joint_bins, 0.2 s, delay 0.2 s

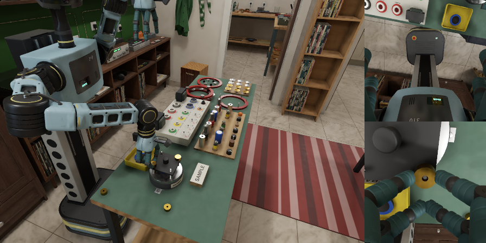R joints 103 55 -113 101 -85 77 -40, 482 -265 104, 0 -1 -100, -11 -99 1, 17, tips 19 -17 130, 19 17 130, -19 6 126, -19 -5 127. L joints 154 -6 -128 46 -18 111 -46, 412 0 510, 0 0 -100, 0 -100 0, 112, tips 19 66 131, 19 -66 131, -19 -66 131, -19 66 131. Torso joints 673. Base. Camera 702 -811 680, -14 82 -56, 98 19 3

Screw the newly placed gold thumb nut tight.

128 122 126 122 130 124 214 7 128 120 132 128 142 135 128 134 132 128 122 132 129 129 128 130 128 127 128 255 128 128 128 128 128 128 128 128 128 128 128 128 129 128 128 128
